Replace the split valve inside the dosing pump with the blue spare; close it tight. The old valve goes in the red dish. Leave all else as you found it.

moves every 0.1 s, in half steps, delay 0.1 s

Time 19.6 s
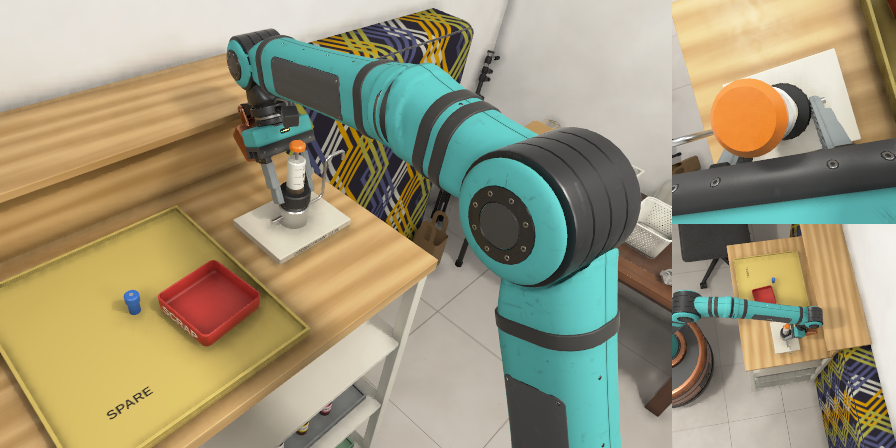C541 R502642433532587464425500434054

R499498493500384500500
R500498493500374500500
R499498494500372500500
R500498494498370501500
R502498494498370500500
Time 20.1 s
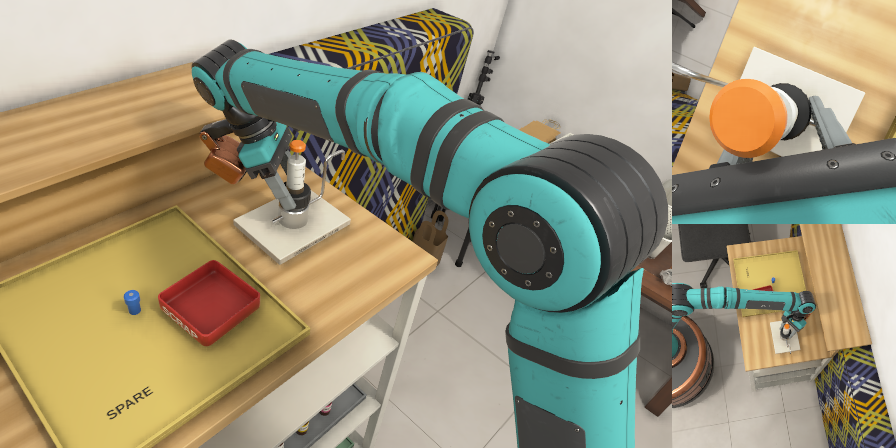C541 R503642433548587497492501400055

R503498494498370500500
R502498494498370499500
R503498495498370499500
R502498494498372499500
R503498495499374499500
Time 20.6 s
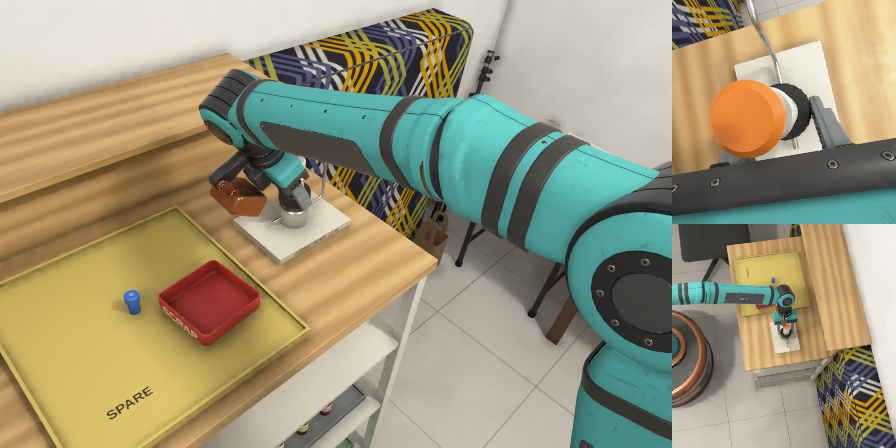C541 R502642433531587537575501433054

R502498496499382498500
R502498495499392498500
R503498495500402498500
R502498496502412498500
R500498496502424498500
